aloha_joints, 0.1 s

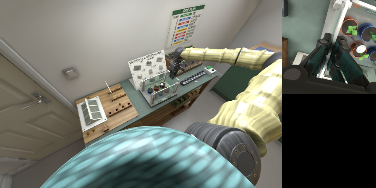R joints 121 80 43 106 -90 -73 20, 614 -583 1031, 0 0 -100, -7 100 0, 4. Torso joints 826. Base. Head -25 53. Camera 118 -33 1666, 54 -25 -80, -42 -91 0
[2.108, 1.401, 0.744, 1.848, -1.568, -1.265, 0.344, 0.03, 0.826, 0.000, 0.000, 0.000, -0.436, 0.926]

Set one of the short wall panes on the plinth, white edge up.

[2.084, 1.391, 0.725, 1.842, -1.579, -1.220, 0.349, 0.00, 0.826, 0.000, 0.000, 0.000, -0.433, 0.925]
